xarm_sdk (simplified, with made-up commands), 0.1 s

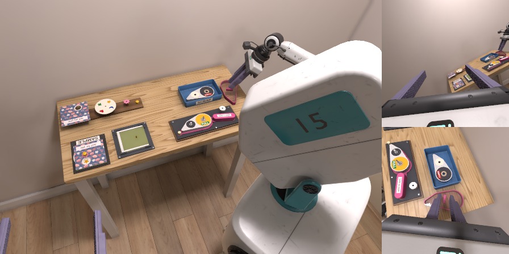R 521 -462 864, 38 30 -87, 62 -79 0, 26. L 349 382 1202, 84 -53 -9, -53 -78 -33, 128. Base. Camera 89 349 1667, 39 -48 -78, -75 -67 4
right.set_servo_cartesian([520.6, -462.0, 863.6, 179.9, -29.1, 38.1])
right.set_gripper_position(173)
left.set_servo_cartesian([349.3, 381.9, 1202.3, -106.1, -70.1, -107.3])
left.set_gripper_position(850)
base.move(0.0, 0.0, 0.0)

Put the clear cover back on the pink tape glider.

right.set_servo_cartesian([520.1, -461.2, 847.6, 180.5, -28.7, 37.3])
left.set_servo_cartesian([349.4, 381.7, 1202.3, -106.1, -70.1, -107.2])
base.move(-0.1, 0.0, 0.0)
